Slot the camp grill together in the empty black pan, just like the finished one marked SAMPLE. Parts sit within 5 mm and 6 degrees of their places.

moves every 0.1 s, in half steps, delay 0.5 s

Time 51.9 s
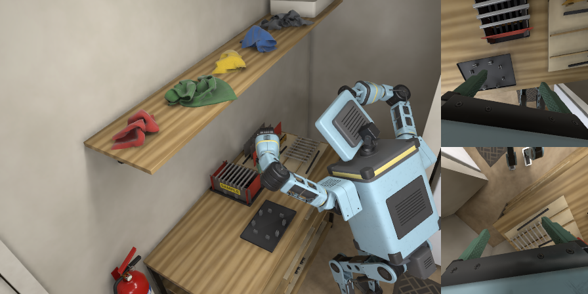C538 R632781624499600500415499448110e705748638 L522796576499600500585501552110e522738499

hold
R500502500 L500502500
Re503494501 Le498494501
R500502500e504488502 L500502500e498484501
R500502500e505482502 L500502500e497478502
Re505480502 Le498476504
Re505478502 Le498472504
Re504476500 Le498472505
R500500500e506478499 L498500501e500474504
R502500499e503484498 L500500500e499480503
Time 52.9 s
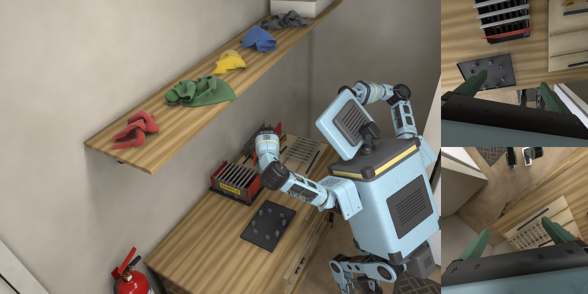C538 R631781624499600500415500448110e705747639 L522796576499600500585501552110e522736499

R502498499e503488498 L500496500e500486500
R500498500 L500498500
hold
hold
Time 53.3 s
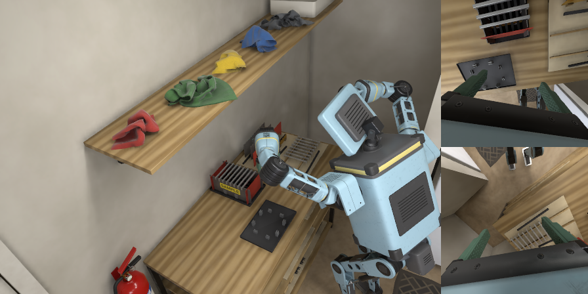C538 R631781624499600500415500448110e706742639 L522796576499600500585501552110e521730499

hold
hold
hold
B501500506
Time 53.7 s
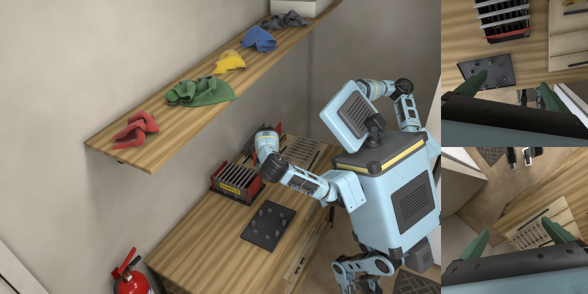C538 R632781624499600500415500448110e707739638 L522796576499600500585501552110e521727500

R500500500 B502501516
B503502527
B505502537
B506503547
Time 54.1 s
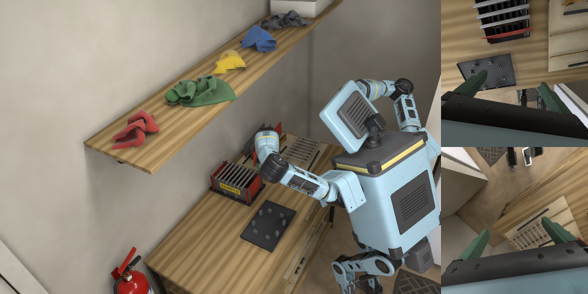C538 R632781624499600500415500448110e707739638 L522796576499600500585501552110e521727500

B507503556
B508504563
B509504569
B510504573
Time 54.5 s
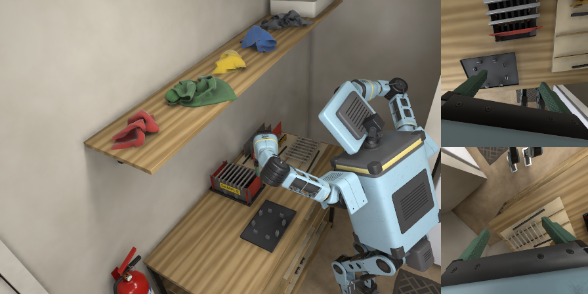C538 R622781623499600500419499442110e696739643 L517795567499600500581501559110e522727491

B510505576
B510505577
B509505577
B509505575
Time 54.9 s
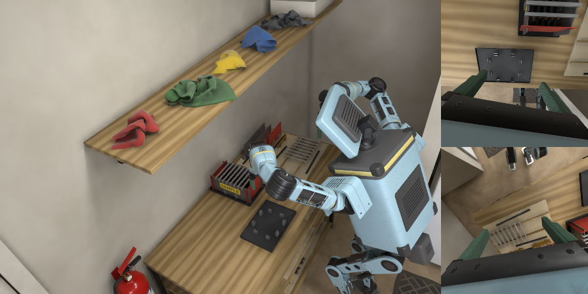C538 R600781618499600500431500427110e669739651 L507795543499600500568500573110e526727469

B509504571
B508504566
B507504559
B507503550
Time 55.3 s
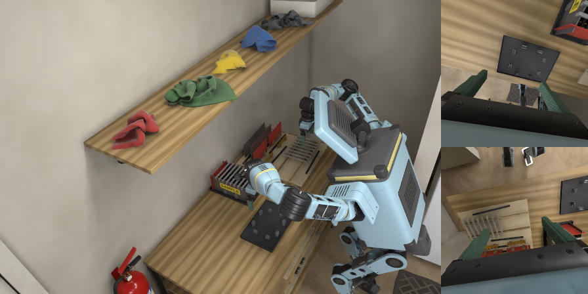C538 R573781605499600500451500413110e632739654 L500796510499600500549500587110e537727443

B506502542
B504502532
B502501521
B501500510
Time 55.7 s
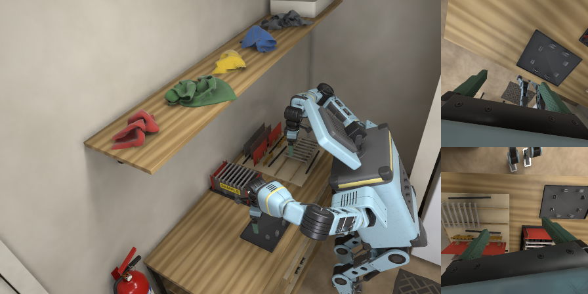C538 R554781590499600500469500405110e602739649 L502796482499600500531500595110e551727423

hold
B500500501
B501500503
B501500505
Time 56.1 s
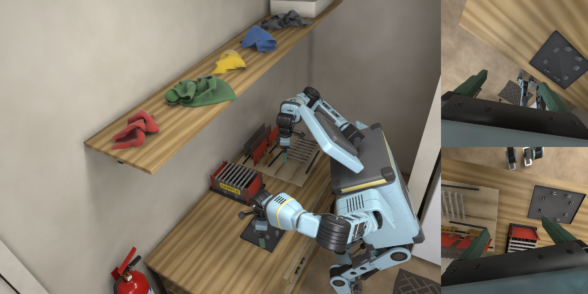C538 R545781581499600500479500402110e588739646 L504796468499600500521500598110e559727416

B501501506
B501501508
B501501509
B501500510
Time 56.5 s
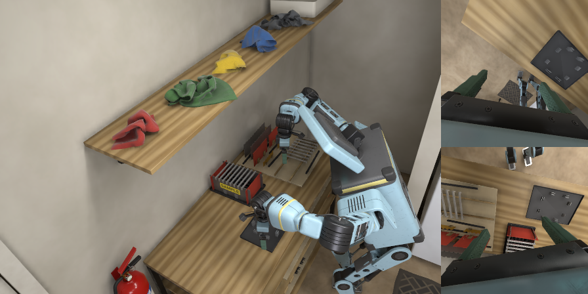C538 R544781580499600500480499402110e585739645 L505795467499600500520501598110e560727414

B502500511
B502501513
B502501514
B502501514
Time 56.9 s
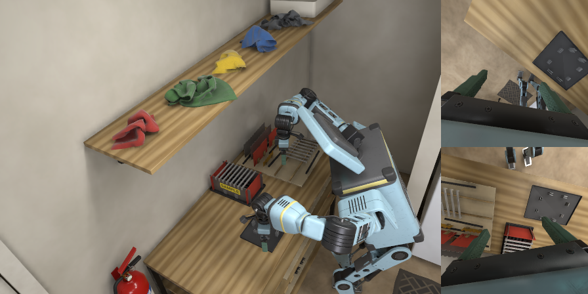C538 R543781577499600500482500402110e582739643 L506795463499600500517501598110e562727412

B502501515
B502501516
B502501517
B502501517
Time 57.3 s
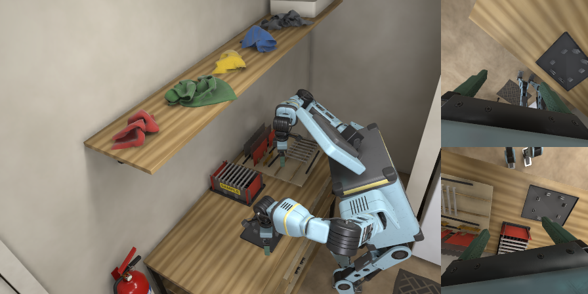C538 R540781574499600500486499401110e578739642 L507795459499600500514501599110e565727410

B502501517
B502501517
B502501517
B502501517
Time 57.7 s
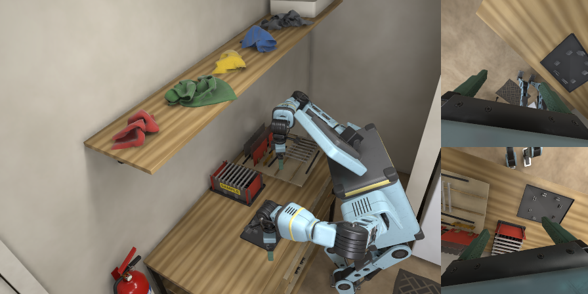C538 R536781569499600500491500400110e570739638 L509795452499600500509501600110e571727406

B502501517
B502500517
B502500516
B502501516
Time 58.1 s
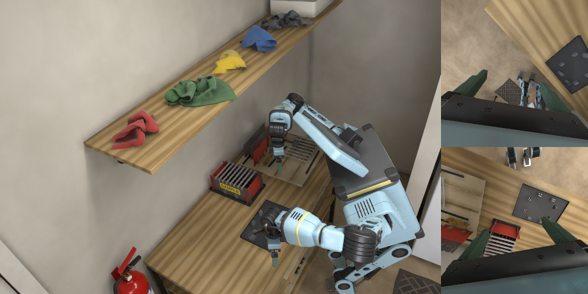C538 R533781564499600500496500400110e565739635 L512795446499600500504501600110e574727403

B502501515
B502501514
B502501513
B502501512
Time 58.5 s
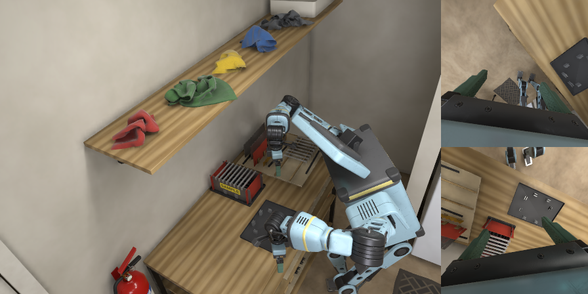C538 R530781558499600500501500400110e558739631 L515796439499600500499500600110e580727400

B502500510
B501500509
B501501508
B501501507
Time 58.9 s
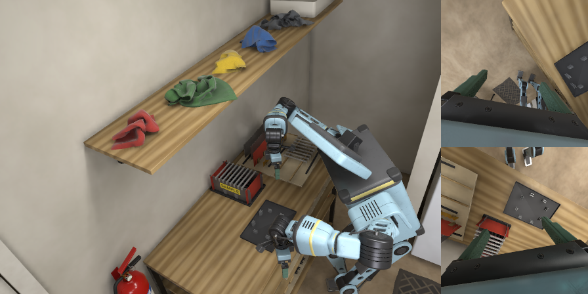C538 R528781553499600500505500400110e552739627 L518796434499600499494500600110e585727397

B501500505
B500500504
hold
hold
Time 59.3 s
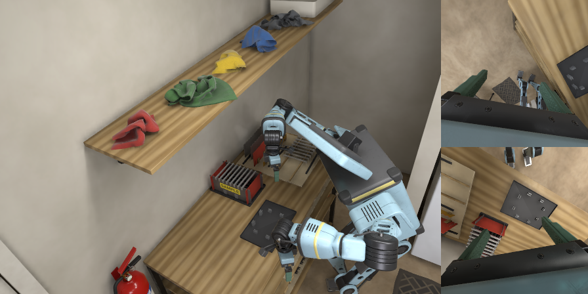C538 R526781550499600499508500400110e548739624 L520796430499600499491501600110e588727396

hold
hold
hold
hold
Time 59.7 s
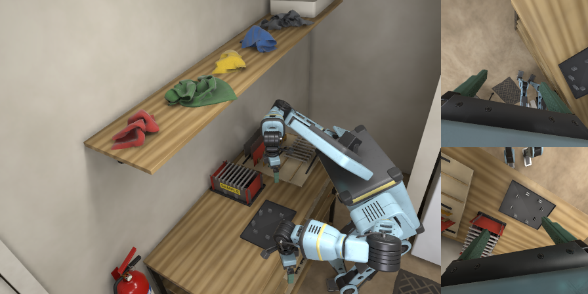C538 R526781548499600499510499401110e545739622 L521795428499600499490501599110e590727395

hold
hold
hold
hold
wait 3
